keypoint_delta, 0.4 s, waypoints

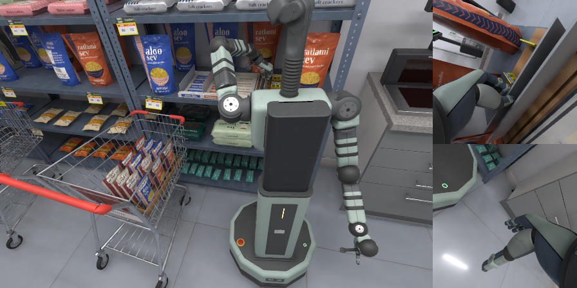R 563 1149 469, 11 97 -20, 37 15 92, 81, tips 13 -10 103, 18 89 104, 3 90 105, -11 90 102. L 243 649 1279, 6 97 25, -97 0 25, 0, tips 13 -32 104, 19 -44 105, 5 -44 106, -8 -34 51. Base. Camera 1631, -5 67 74, 100 8 0

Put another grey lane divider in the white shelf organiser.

R500500500500501500500500500 L500479499500499500500499500t500489496i499504499m500506497r500499497
